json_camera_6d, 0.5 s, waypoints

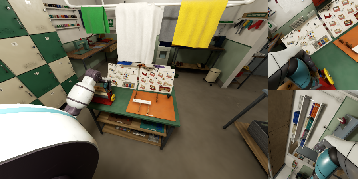R 647 367 84, 24 -72 65, 97 13 -22, 119, tips 21 -14 152, 30 130 154, 6 130 155. L -261 -2 891, -2 78 62, -24 60 -76, 20, tips 23 -36 154, 31 -76 155, 5 -77 155. Base. Head 37 39. Camera 749, 0 -78 -63
{"right": {"position": [0.647, 0.367, 0.084], "rotation": [-0.070, -0.684, -0.726, 0.967, 0.132, -0.217], "gripper": 0.119, "thumb": [0.021, -0.014, 0.152], "index": [0.030, 0.130, 0.154], "middle": [0.006, 0.130, 0.155]}, "left": {"position": [-0.261, -0.002, 0.891], "rotation": [0.970, 0.168, -0.175, -0.241, 0.601, -0.762], "gripper": 0.020, "thumb": [0.023, -0.036, 0.154], "index": [0.031, -0.076, 0.155], "middle": [0.005, -0.077, 0.155]}, "base": [0.000, 0.000, 0.000], "head": [0.653, 0.679]}

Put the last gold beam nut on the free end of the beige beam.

{"right": {"position": [0.647, 0.366, 0.084], "rotation": [-0.071, -0.685, -0.726, 0.967, 0.132, -0.218], "gripper": 0.119, "thumb": [0.021, -0.014, 0.152], "index": [0.030, 0.130, 0.154], "middle": [0.006, 0.130, 0.155]}, "left": {"position": [-0.264, -0.001, 0.889], "rotation": [0.236, 0.612, -0.755, -0.972, 0.140, -0.191], "gripper": 0.005, "thumb": [0.023, -0.039, 0.153], "index": [0.031, -0.075, 0.155], "middle": [0.006, -0.074, 0.154]}, "base": [0.000, 0.000, 0.000], "head": [0.651, 0.679]}
